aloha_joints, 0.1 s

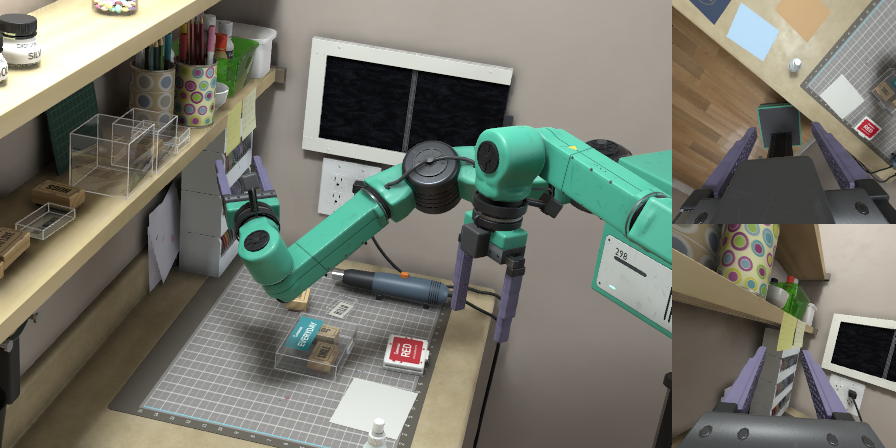R joints 80 49 -119 52 16 -111 -67, 465 -608 302, -27 -94 22, -94 31 12, 51. L joints 111 10 -86 100 111 -94 91, 384 -72 288, 0 0 -100, 0 -100 0, 80. Torso joints 775. Camera 1287 887 981, -52 -75 -41, -85 52 10
[1.932, 0.176, -1.498, 1.742, 1.944, -1.640, 1.594, 1.00, 1.391, 0.848, -2.069, 0.912, 0.276, -1.931, -1.168, 0.63, 0.775]

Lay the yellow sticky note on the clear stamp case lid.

[1.932, 0.176, -1.498, 1.742, 1.944, -1.640, 1.594, 1.00, 1.390, 0.846, -2.070, 0.901, 0.278, -1.922, -1.169, 0.63, 0.775]
